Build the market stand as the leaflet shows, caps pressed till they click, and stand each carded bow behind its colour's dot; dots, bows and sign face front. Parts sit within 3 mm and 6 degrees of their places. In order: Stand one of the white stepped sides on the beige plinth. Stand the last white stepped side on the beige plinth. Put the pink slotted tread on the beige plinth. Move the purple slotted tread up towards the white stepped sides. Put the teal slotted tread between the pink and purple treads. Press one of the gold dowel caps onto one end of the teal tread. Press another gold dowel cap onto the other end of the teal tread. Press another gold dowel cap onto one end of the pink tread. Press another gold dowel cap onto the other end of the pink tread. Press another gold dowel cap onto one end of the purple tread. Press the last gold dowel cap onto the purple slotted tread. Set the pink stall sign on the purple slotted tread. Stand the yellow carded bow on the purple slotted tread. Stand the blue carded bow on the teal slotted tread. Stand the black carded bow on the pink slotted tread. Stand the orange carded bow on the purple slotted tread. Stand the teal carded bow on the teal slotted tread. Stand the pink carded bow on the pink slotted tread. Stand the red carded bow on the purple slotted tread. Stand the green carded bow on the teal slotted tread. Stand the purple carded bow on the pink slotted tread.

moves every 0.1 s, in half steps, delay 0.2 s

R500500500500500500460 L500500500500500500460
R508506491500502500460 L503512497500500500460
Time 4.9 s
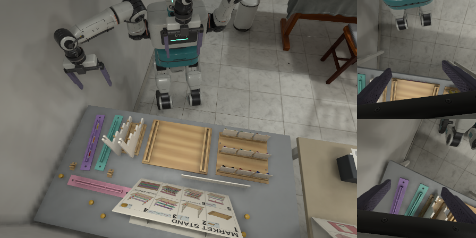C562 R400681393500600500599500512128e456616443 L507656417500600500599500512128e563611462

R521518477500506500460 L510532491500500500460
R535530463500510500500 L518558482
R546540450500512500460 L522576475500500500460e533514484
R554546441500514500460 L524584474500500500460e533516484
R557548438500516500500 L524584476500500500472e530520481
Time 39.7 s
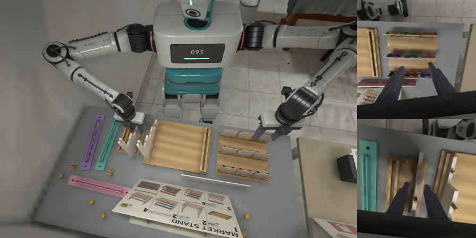C562 R446719349500600501598500481038e387627387 L587676320500600500600500499060e640601372

hold
hold
R500496500
R500478500
R502452499
R506426498
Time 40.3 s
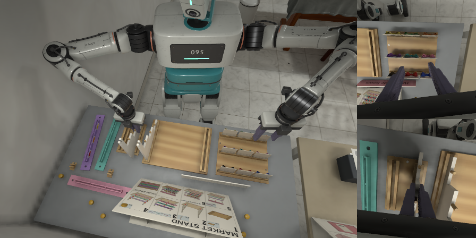C562 R446718349500600501598500481008e387627387 L587676320500600500600500499060e640601372

R510406497
R517400495
R524400495e510460485
R527400494
R529398494
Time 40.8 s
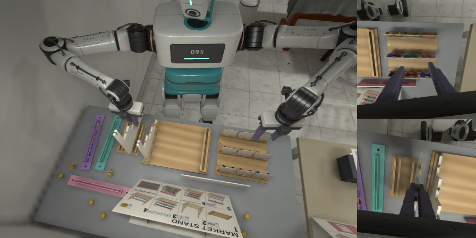C562 R449695348500600500598500481008e387622390 L587676320500600500600500499060e640601372

R529400494
R529402494
R531404493e527446478
R535410492e531444477
R539436491e532456474
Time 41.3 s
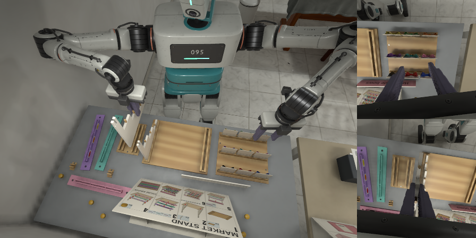C562 R457667346500600501598500481008e392610383 L587676320500600500600500499060e640601372

R541466492e532468472
R545494491e529478469
R551518490e531484464
R563540488e539488456
R575554485e551490446
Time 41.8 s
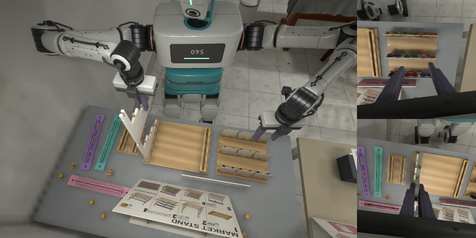C562 R469656344500600501598501481008e401599375 L587676320500600500600500499060e640601372

R581560485
R581564485
R581566483
R581566483
R581566485498500499500
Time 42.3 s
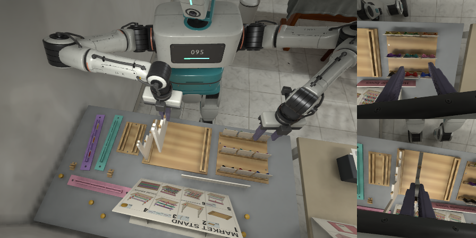C562 R490672340499600501598501481008e416597359 L587676320500600500600500499060e640601372

R581566485e581516454
R581566485
R581564483498500499500
R581566483
R581566483
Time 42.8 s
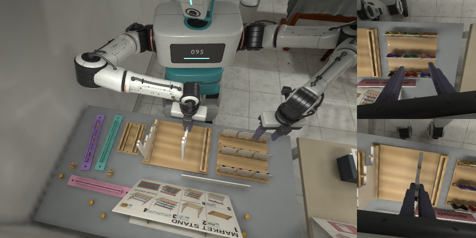C562 R513690336499600501598501481008e439602345 L587676320500600500600500499060e640601372

R577562484
R567556487496500499500e570534490
R545548489e551524496
R521536494
R507518496499500498500
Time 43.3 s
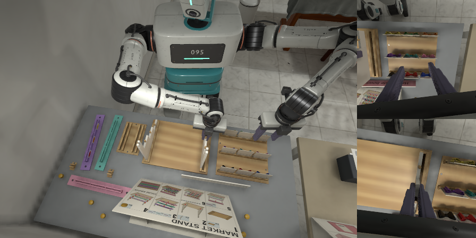C562 R533708333499600499598501482008e462613338 L587677320500600500600500499060e640601372

hold
hold
R498500501
hold
R498502501498500499500
R498504501
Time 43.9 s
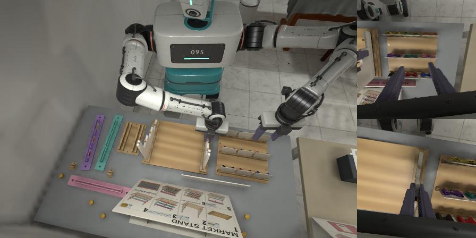C562 R535711332500600499598500482008e465616338 L587676320500600500600500499060e640601372

R498506499
R499506498
R502502499498500501500
R502500501498502501500
R504502499
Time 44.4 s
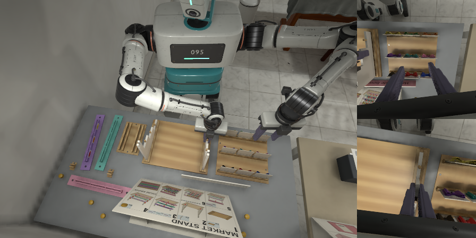C562 R534713332500600499598500482008e465617338 L587676320500600500600500499060e640601372

hold
R501502502
R499504504
hold
R499502502502500499500
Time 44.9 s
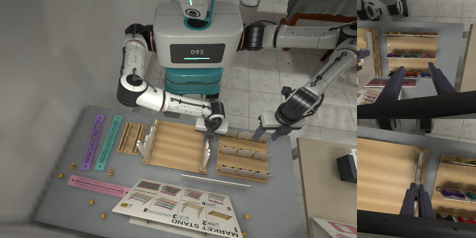C562 R535713332500600498598500481008e466617338 L587676320500600500600500499060e640601372

R498502501502498499500
R500502500
R502500501501498502500
R502500501
R500504500502500499500
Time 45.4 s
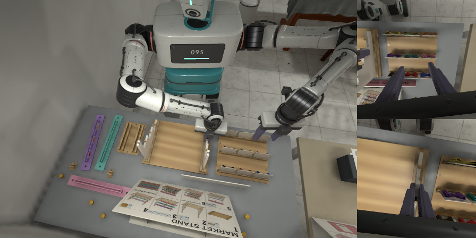C562 R535714333500600499598500482008e465618338 L587676320500600500600500499060e640601372

R498508499
R498510499
R499510498500500500500
R499510498
hold
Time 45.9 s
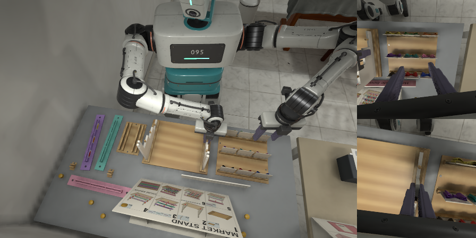C562 R535716332500600500598500482008e465619337 L587676320500600500600500499060e640601372

R500502500
hold
hold
R500502500500500500520
hold
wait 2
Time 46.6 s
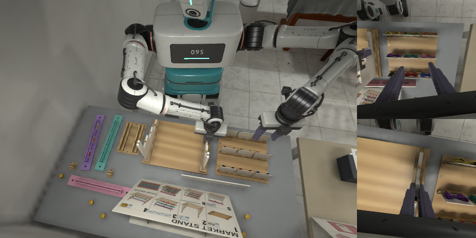C562 R535717332500600500598500482008e466620337 L587676320500600500600500499060e640601372

hold
hold
R500492500
R500470500
R498450499500500500512e491468505
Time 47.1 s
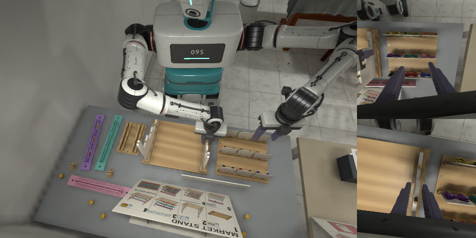C562 R535717332500600500598500482028e466620337 L587676320500600500600500499060e640601372

R496438499e485460506
R490440501500498500500e479466506
R479458500500494500500e474476505
R460474497500488500500e462482505
R434480496502482499500
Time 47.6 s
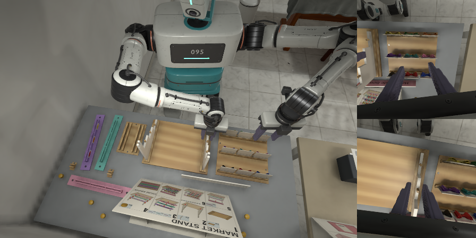C562 R533703332501600500599499483032e462613339 L587676320500600500600500499060e640601372

R414480497502476499500
R401482497501472502500
R397480496501470502500
R397480496501470502500e404490536
R397480496501470502500e408490543
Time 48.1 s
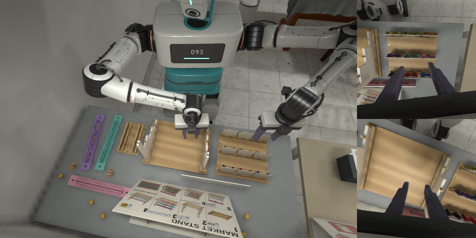C562 R511697331501600500600499505040e442609342 L587676320500600500600500499060e640601372

R395480497501470502500e408498549
R395482497501470502500e411504554
R397484496501470502500e417508559
R403486496501472502500e427512558
R420492496501476502500e442510552
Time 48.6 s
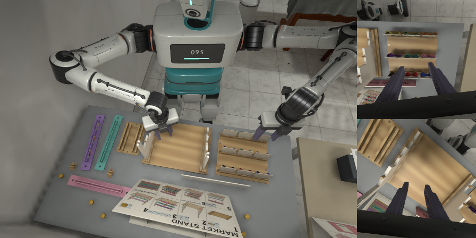C562 R482692330501600500594499533040e415608355 L587676320500600500600500499060e640601373

R437496497501480502500
R447498496501484502500
R450500493501486502500
R446500486501484502500
R446502480500484500500
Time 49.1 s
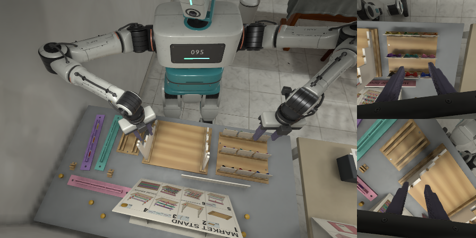C562 R463690329501600501586499552040e400612368 L587676320500600500600500499060e640601372

R454504476500486500500
R456510471499484502500
R445520460499480502500
R431530449500476500500e493512506
R424540445500474500500e496514501
